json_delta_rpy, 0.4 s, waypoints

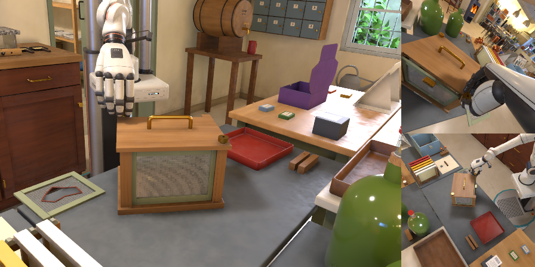R 582 -152 947, 0 1 -100, 97 -24 -1, 18, tips 23 50 176, 30 88 177, 6 89 178, -18 84 173, -39 88 155. Base. Camera 1534 -450 1282, -79 48 -38, 49 87 8

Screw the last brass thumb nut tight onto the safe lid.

{"arm": {"position": {"x": -0.8, "y": -4.0, "z": -1.9}, "rotation": {"roll": -0.7, "pitch": 0.2, "yaw": -8.5}, "grip": 0.02, "thumb": {"thumb_x": -1.1, "thumb_y": 11.9, "thumb_z": -3.8}, "index": {"index_x": -1.0, "index_y": -8.8, "index_z": -2.7}, "middle": {"middle_x": 0.1, "middle_y": -6.6, "middle_z": -1.9}, "ring": {"ring_x": 0.0, "ring_y": -0.1, "ring_z": 0.0}, "little": {"little_x": 0.1, "little_y": 0.8, "little_z": 0.0}}, "base": {"forward": 0.2, "left": 0.1, "turn_left": 0.0}}
